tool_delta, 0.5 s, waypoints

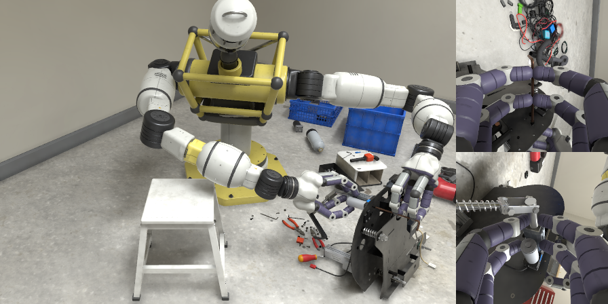R 474 874 1226, 94 29 20, 23 -93 30, 12, tips 29 -15 234, 29 22 234, -29 28 234, -29 -32 234. L 616 835 1054, -42 68 -59, -56 -71 -42, 0, tips 30 12 210, 29 -11 211, -29 -10 210, -29 12 211. Camera 1221, 1 49 87, 100 -2 0

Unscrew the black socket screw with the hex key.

R500500499502501500488t500520491i501455473m499468488r499537485 L497495501572500501500t500491495i500514492m500514491r500485491
